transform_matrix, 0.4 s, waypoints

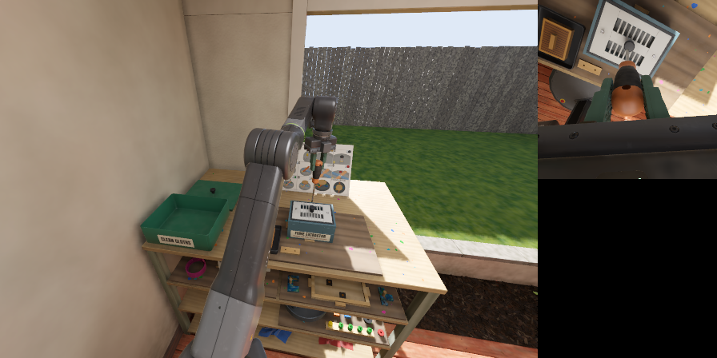R 489 -524 1194, 0 1 -100, -8 -100 -1, 31. Camera -87 -41 1577, 77 -36 -52, -43 -90 0
matrix: 0.997 -0.077 0.000 0.489 -0.077 -0.997 0.015 -0.524 -0.001 -0.015 -1.000 1.194; gripper: 0.031

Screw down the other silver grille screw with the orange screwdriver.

matrix: 0.669 0.743 -0.001 0.503 0.743 -0.669 0.010 -0.499 0.007 -0.008 -1.000 1.190; gripper: 0.021
